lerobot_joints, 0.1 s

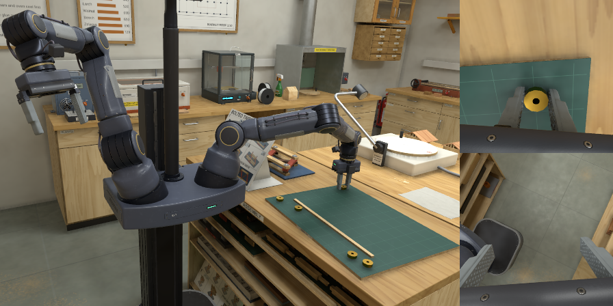R joints 25 -25 -7 95 2 89 -66, 256 -389 440, 35 20 -91, 50 -86 0, 110. L joints 46 59 -70 70 61 65 55, 167 724 24, 0 0 -100, 25 97 0, 29. Torso joints 588. Base. Camera 1159 -488 675, -80 50 -33, 51 86 4
{"right_j1.pos": 25.3, "right_j2.pos": -25.1, "right_j3.pos": -7.2, "right_j4.pos": 94.7, "right_j5.pos": 1.9, "right_j6.pos": 88.9, "right_j7.pos": -66.0, "right_grip.pos": 100, "left_j1.pos": 45.9, "left_j2.pos": 59.5, "left_j3.pos": -70.0, "left_j4.pos": 69.6, "left_j5.pos": 61.5, "left_j6.pos": 65.4, "left_j7.pos": 55.2, "left_grip.pos": 27, "t1.pos": 588.2, "forward.pos": 0.0, "left.pos": 0.0, "turn_left.pos": 0.0}

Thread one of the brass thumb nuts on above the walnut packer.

{"right_j1.pos": 25.3, "right_j2.pos": -25.1, "right_j3.pos": -7.2, "right_j4.pos": 94.7, "right_j5.pos": 1.9, "right_j6.pos": 88.9, "right_j7.pos": -66.0, "right_grip.pos": 100, "left_j1.pos": 45.9, "left_j2.pos": 59.5, "left_j3.pos": -70.0, "left_j4.pos": 69.6, "left_j5.pos": 61.5, "left_j6.pos": 65.4, "left_j7.pos": 55.2, "left_grip.pos": 14, "t1.pos": 588.2, "forward.pos": 0.1, "left.pos": 0.0, "turn_left.pos": 0.0}
